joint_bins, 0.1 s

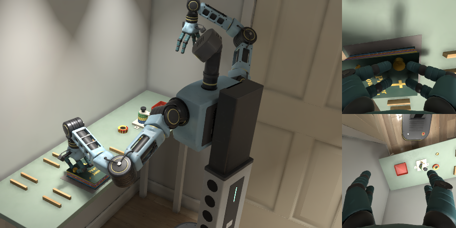R joints 150 49 -114 89 127 -114 -50, 406 -269 415, 0 0 -100, 0 100 0, 112, tips 19 -66 131, 19 66 131, -19 66 131, -19 -66 131. L joints -29 60 33 113 -109 99 12, 338 459 34, 1 -9 -100, 100 10 0, 25, tips 19 20 109, 19 -21 109, -19 -20 109, -19 20 109. Torso joints 643. Base. Camera -856 1266 1104, 58 -66 -48, -72 -69 8

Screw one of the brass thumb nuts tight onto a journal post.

128 128 128 128 128 128 128 255 128 128 128 128 128 128 128 128 128 128 128 128 133 125 126 128 122 129 169 56 128 128 128 128 128 128 128 128 128 128 128 128 128 128 128 128
